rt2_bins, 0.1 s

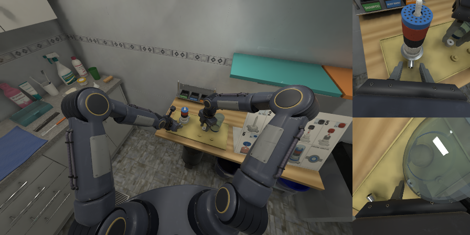R 491 -246 32, 0 0 -100, -92 -39 0, 38. L 534 -82 35, 41 -54 -73, -80 -60 0, 44. Base. Camera 51 -11 679, 64 -8 -76, -12 -99 0

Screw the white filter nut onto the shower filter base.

0 128 128 127 128 128 128 255 128 128 127 128 128 128 245 128 128 128
